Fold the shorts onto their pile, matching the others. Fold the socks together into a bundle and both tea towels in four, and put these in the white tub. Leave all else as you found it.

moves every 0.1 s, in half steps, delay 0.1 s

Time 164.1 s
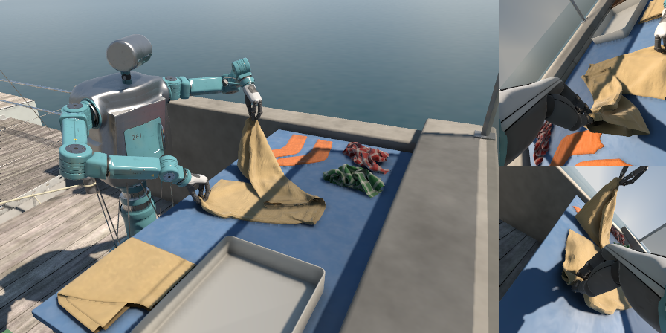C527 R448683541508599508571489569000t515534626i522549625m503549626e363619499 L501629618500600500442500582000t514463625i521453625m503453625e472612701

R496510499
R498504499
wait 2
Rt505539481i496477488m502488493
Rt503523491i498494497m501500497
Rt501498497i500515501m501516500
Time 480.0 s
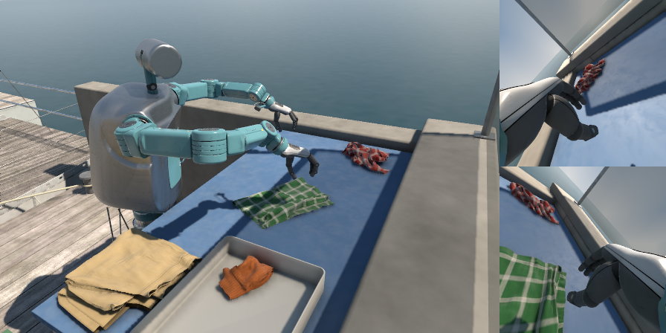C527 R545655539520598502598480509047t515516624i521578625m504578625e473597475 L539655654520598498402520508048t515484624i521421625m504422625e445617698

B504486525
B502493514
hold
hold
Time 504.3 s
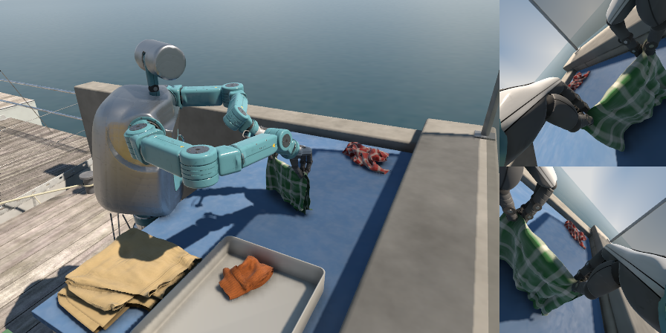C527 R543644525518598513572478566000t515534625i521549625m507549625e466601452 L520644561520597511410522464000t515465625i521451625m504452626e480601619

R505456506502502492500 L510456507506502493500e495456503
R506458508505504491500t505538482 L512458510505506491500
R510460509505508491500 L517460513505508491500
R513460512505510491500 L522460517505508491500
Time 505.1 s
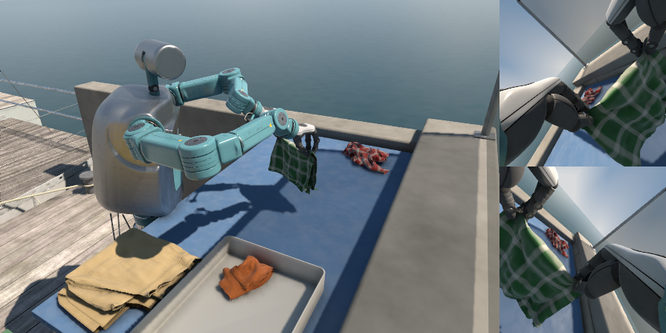C527 R548626531532593516574464557000t515534625i521548625m505550626e467595454 L529626568533593516410536475000t515465625i521451625m504452626e479589627

R521474521503510490500 L535474529505510491500
R520476523503510490500 L537476530505510489500
R520482525505510491500 L534484531505508491500e495488532
R520488523504510493500 L533488531502508492500e496496534
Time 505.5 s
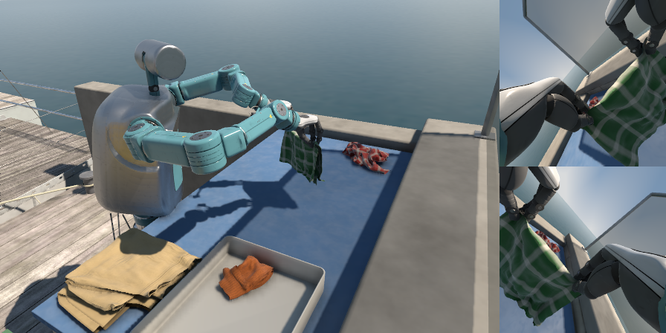C527 R553621535539590516576458550000t515534625i521549625m505550626e471594458 L537621574540590517411543483000t515465625i521451625m504452626e478587633

R520492523502510494500 L533490531502510494500e498506535
R521496527501508496500 L534494531501510496500e499514539
R522492530502508494500 L534492533501508496500e496506534
R521496527501508496500 L534494533501508496500
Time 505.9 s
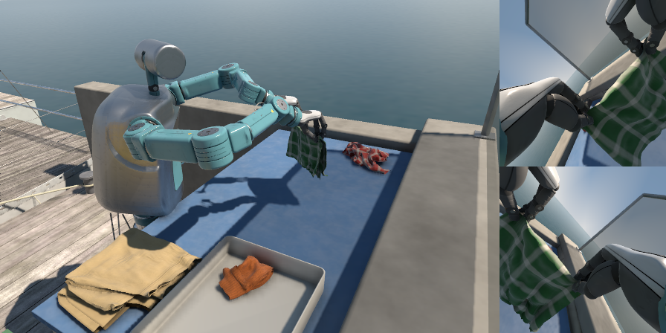C527 R558620541543589515577455544000t515534625i521549625m505550626e475594464 L544620581544589515412546489000t515465625i521451625m504452626e477589641

R522492530501510496500 L534492533499510496500
R522496530499510496500 L535496536499510496500
R524496532499508496500 L537496536501508496500
R524496532501508496500 L537496536501508496500
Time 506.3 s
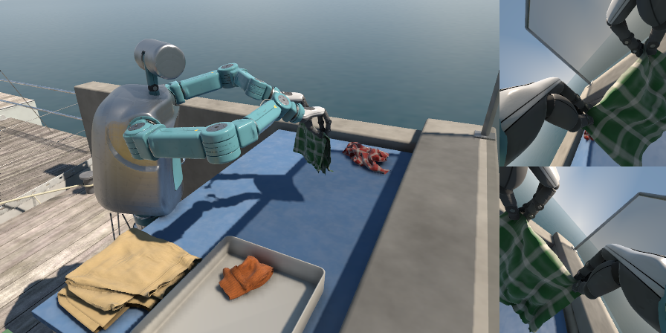C527 R562619547547588512579453540000t514534624i521549625m505550626e479593469 L551618587547587512412548494000t515465625i521451625m504452626e476590646

R525496535502510494500 L537496536502510494500
R525496537502508494500 L539496539502510494500
R523498534501508496500 L535498536501508496500
R521498529501508496500 L531498530501506498500e492500521
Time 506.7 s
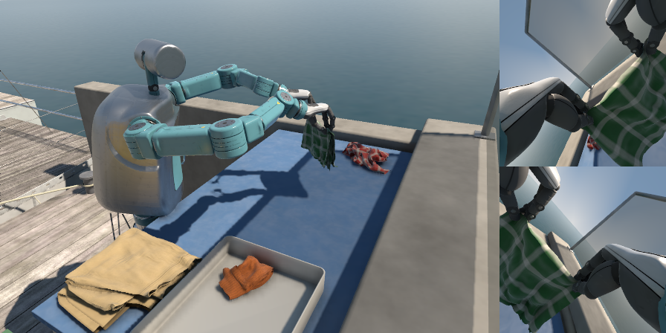C527 R568618555550586510580450534000t514534624i521548625m505550626e484594480 L560618596551586510414551501000t515465625i521451625m504452626e474592654

R516500524 L524498526501506498500
R513500520501504498500 L520498523501504498500
R510498516501504498500 L516500517499504498500
R507500511 L511500512
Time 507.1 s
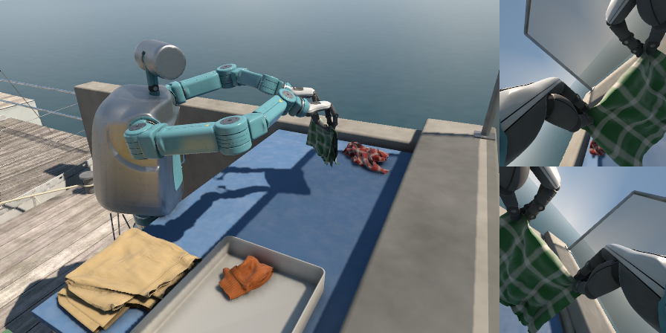C527 R571618559552585508580448530000t514534624i521548625m505550626e486595486 L564617601552585508415552504000t515465625i521451625m504452626e473592656

R505500506 L505500506501502498500
L502500501
hold
hold
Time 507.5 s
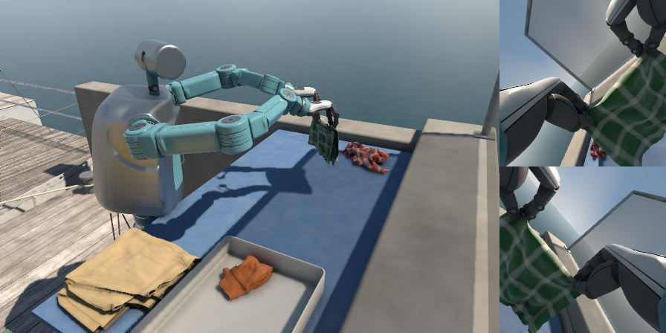C527 R571618560552585508580448530000t514534624i521548625m505550626e487595487 L565617601553585508415553505000t515465625i521451625m504452626e473593657

hold
hold
hold
hold
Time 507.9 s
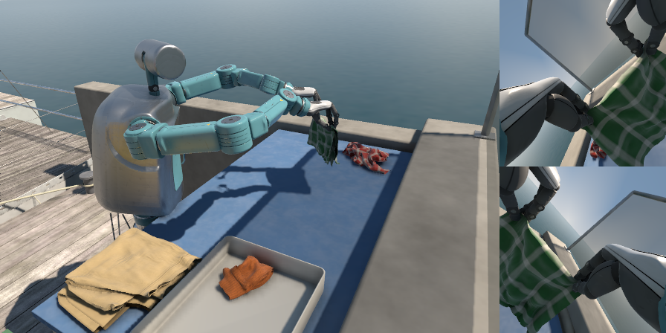C527 R571618560552585508580448530000t514534624i521548625m505550626e487595487 L565617601553585508415553505000t515465625i521451625m504452626e473593657

hold
hold
hold
hold
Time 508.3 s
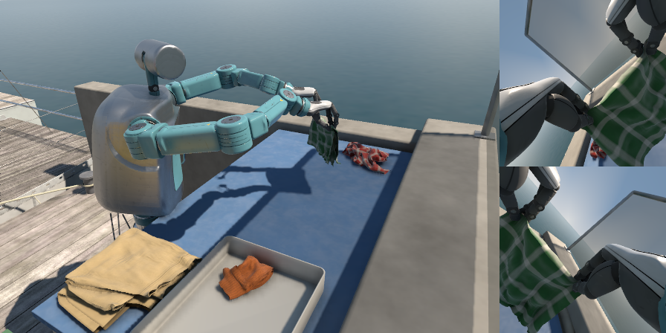C527 R571618560552585508580448530000t514534624i521548625m505550626e487595487 L565617601553585508415553505000t515465625i521451625m504452626e473593657

hold
B499499498
B497490489
B494478475
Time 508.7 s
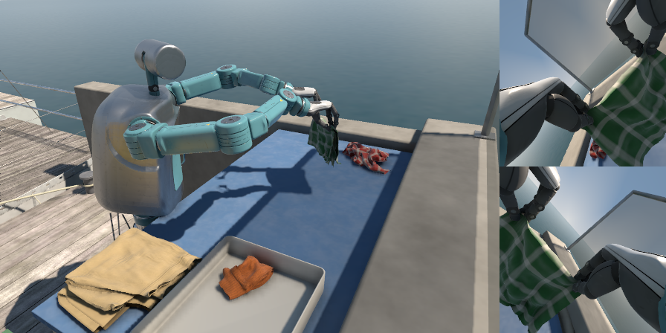C527 R571618559552585508580448530000t514534624i521548625m505550626e486595487 L565617600553585507415553505000t515465625i521451625m504452626e473593657

B491472468
B493477474
B497489489
B499499499
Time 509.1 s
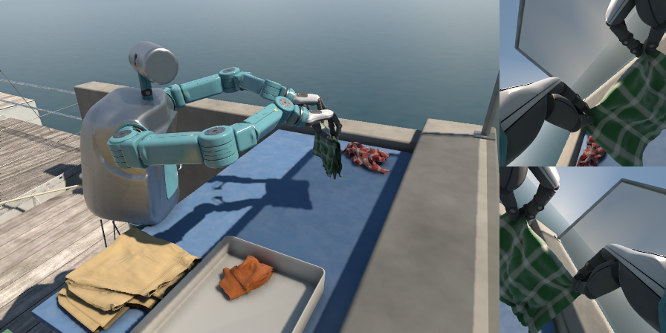C527 R567617532553585504582448523000t514534624i521548625m505550626e477595468 L564617574553584504416553513000t515465625i521451625m504452626e478593638

B500501500
B500499498
B499496496
B498495494
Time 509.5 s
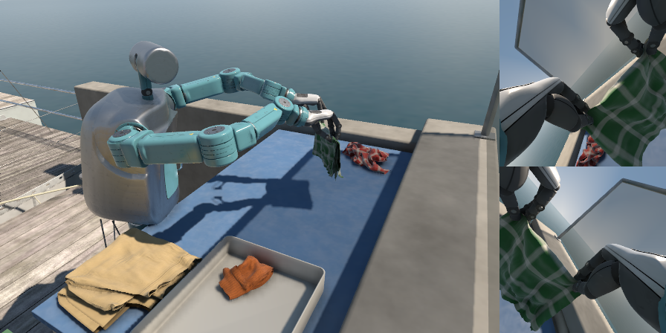C527 R567618532552585504582448523000t514534624i521548625m505550626e476595467 L565617574553585503416553513000t515465625i521451625m504452626e478593637

B498495494
B498494493
B498493492
B498492491
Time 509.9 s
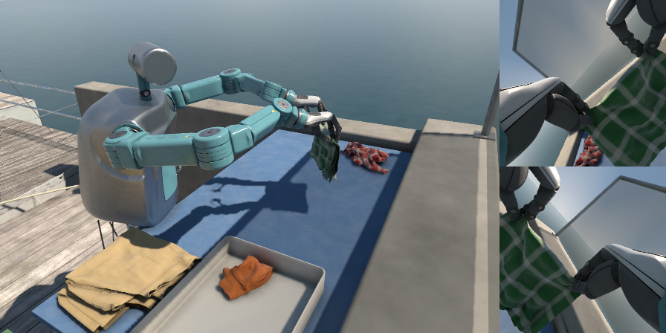C527 R566618525553585502583448521000t514534624i521548625m505550626e474595462 L564617567553585502416553514000t515465625i521451625m504452626e479593633

B498491491
B498491490
B497491490
B497491489
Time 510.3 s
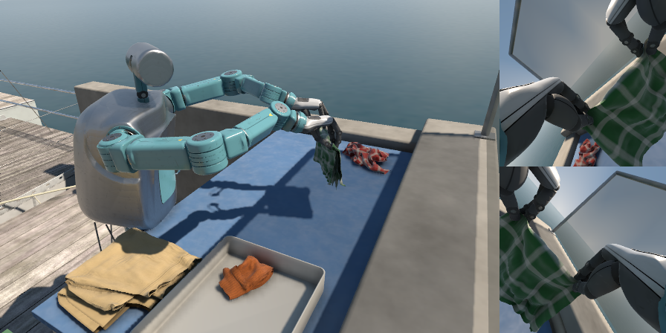C527 R564618517553585501583448519000t514534624i521548625m505550626e471595457 L564617559553585500417553517000t515465625i521451625m504452626e480593628

B497490489
B497490489
B497490489
B497490488
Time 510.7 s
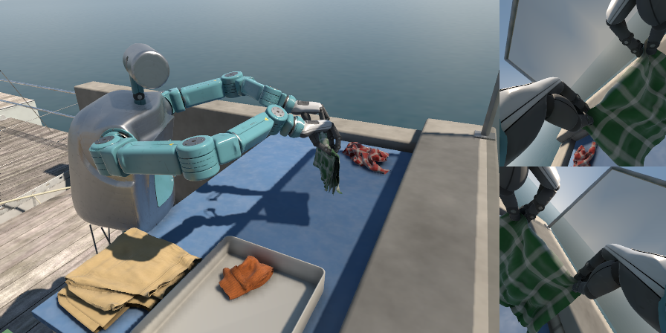C527 R561618507553585499584448516000t514534624i521548625m505550626e466595450 L562617549553585499417553519000t515465625i521451625m504452626e481593620

B497490488
B497490489
B497490490
B498491490
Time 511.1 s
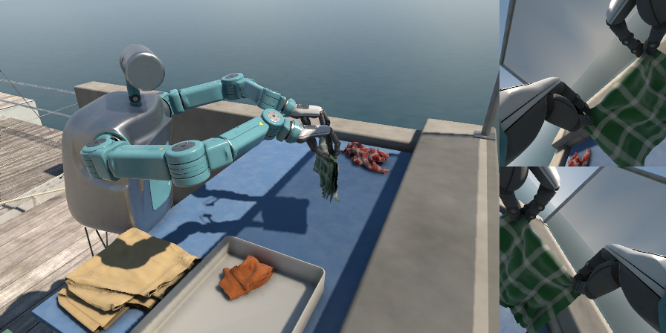C527 R558618495553585497585448513000t514534624i521548625m505550626e460595441 L560617537553585497418553523000t515465625i521451625m504452626e482593610

B498492490
B498492491
B498493492
B498493493
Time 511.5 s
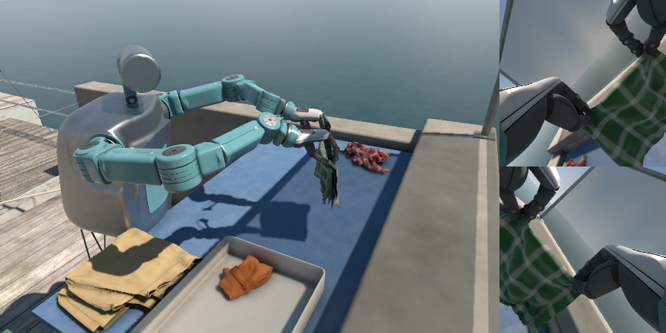C527 R555618487552585496585448510000t514534624i521548625m505550626e456595436 L559617528553585495419553525000t515465625i521451625m504452626e483593604

B498494493
B498495494
B499496496
B499497497
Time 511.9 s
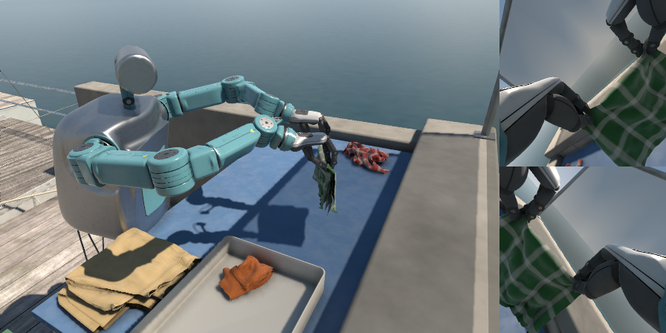C527 R553618481552585495585448509000t514534624i521548625m505550626e453595432 L558617523553585494419553526000t515465625i521451625m504452626e483593600

B499498497
hold
hold
hold
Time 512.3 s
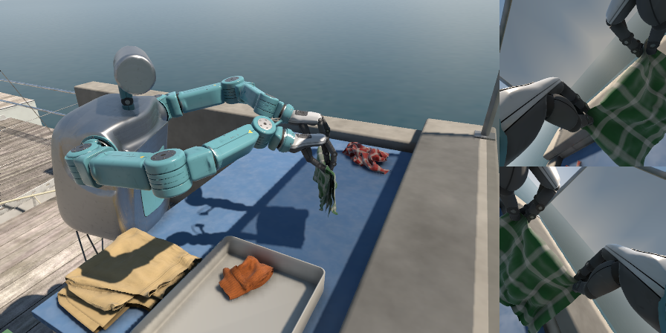C527 R553618480552585495585448508000t514534624i521548625m505550626e452595431 L557617522553585494419553527000t515465625i521451625m504452626e483593599

B500499500
B500499499
B500498498
B499498498
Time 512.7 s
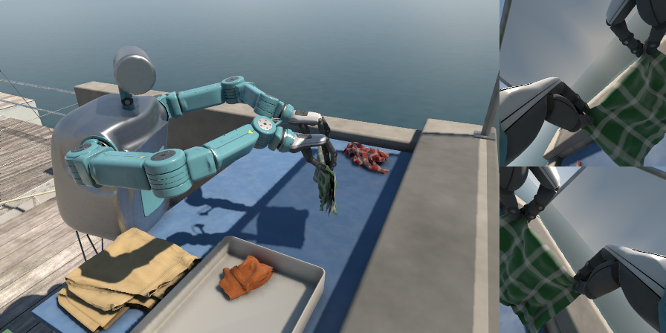C527 R552618479552585494585448508000t514534624i521548625m505550626e451595431 L557617521553585494419553527000t515465625i521451625m504452626e483593598

B499498498
B499498497
B500497497
B499497497
